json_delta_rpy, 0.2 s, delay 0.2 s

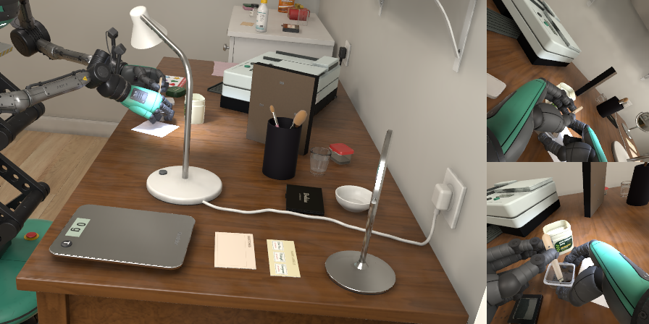R 509 46 19, 21 68 -70, 96 -28 2, 32, tips 15 21 124, 24 67 125, 7 68 125, -10 43 56, -22 42 51. L 502 62 93, 54 -83 -13, -83 -55 10, 0, tips 15 -41 124, 24 -53 125, 6 -53 125, -11 -43 56, -22 -42 51. Base. Camera 737 -1382 529, 1 91 -41, 100 3 9

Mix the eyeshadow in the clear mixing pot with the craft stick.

{"right": {"grip": 0.18}, "left": {"position": {"x": 2.8, "y": 3.0, "z": -0.5}, "rotation": {"roll": 2.6, "pitch": -2.6, "yaw": 0.1}}}
